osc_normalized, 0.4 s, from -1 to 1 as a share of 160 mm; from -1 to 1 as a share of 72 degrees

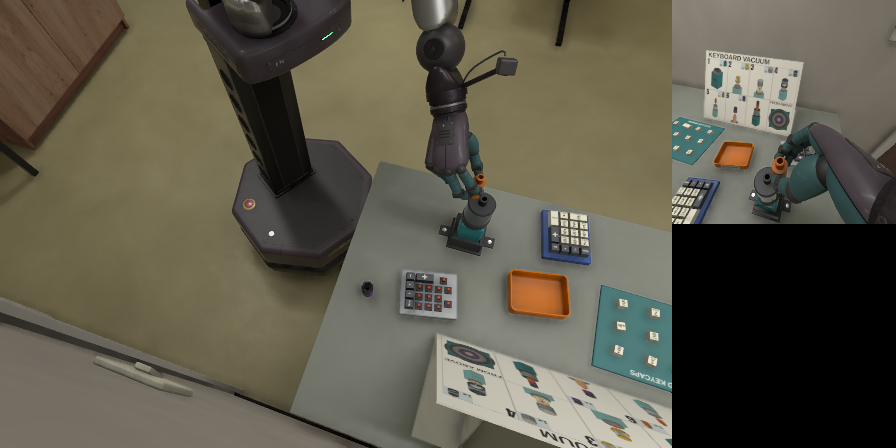R 599 90 218, 46 28 -84, 50 -86 -1, 17, tips 15 29 124, 24 60 126, 6 61 125, -10 43 56, -22 42 51. Base. Camera 803 -312 891, -39 21 -89, 60 80 -7

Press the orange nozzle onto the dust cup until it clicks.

[0.082, 0.070, -0.036, 0.012, 0.006, 0.000, 0.95, 0.000, 0.000, 0.000, 0.000, 0.000, 0.000, 0.000, 0.000, 0.000, 0.000, 0.000, 0.000, 0.000, 0.000, 0.000, 0.000, 0.000, 0.000]
